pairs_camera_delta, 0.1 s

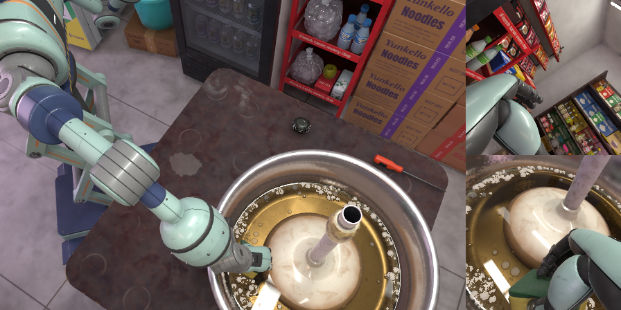R 45 269 1050, -23 20 95, 97 16 20, 35, tips 16 21 125, 21 68 125, 4 74 127, -12 80 121. L -68 -515 1042, 60 68 -42, -80 56 -23, 96, tips 15 12 123, 21 -106 124, 4 -106 125, -13 -107 122. Camera 1151, -1 -46 -89

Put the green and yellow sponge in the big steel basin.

R: position x=+0 y=+7 z=+13 rotation rx=-0.1 ry=+0.2 rz=-0.1 grip=-15 thumb thumb_x=-1 thumb_y=+6 thumb_z=-1 index index_x=+0 index_y=+0 index_z=+0 middle middle_x=+0 middle_y=-7 middle_z=-2 ring ring_x=+0 ring_y=+0 ring_z=+0 | L: position x=+0 y=+0 z=+0 rotation rx=+0.0 ry=+0.1 rz=+0.0
